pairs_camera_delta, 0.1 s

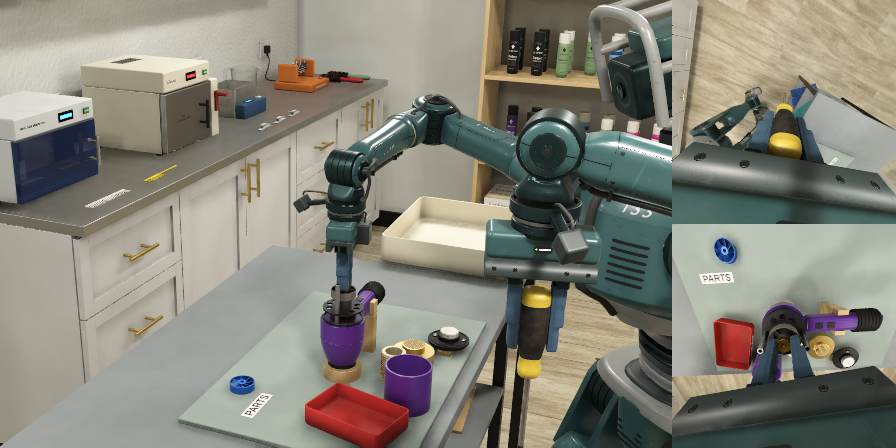R 15 101 1530, -2 94 33, 21 -32 93, 19. L 207 118 902, -2 95 33, -99 -7 15, 29. Base. Camera 1622, 2 -94 -33

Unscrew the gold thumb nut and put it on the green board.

R: position x=+0 y=+0 z=+0 rotation rx=+0.5 ry=-25.9 rz=-9.1 grip=-18 | L: position x=+0 y=+0 z=+0 grip=-28
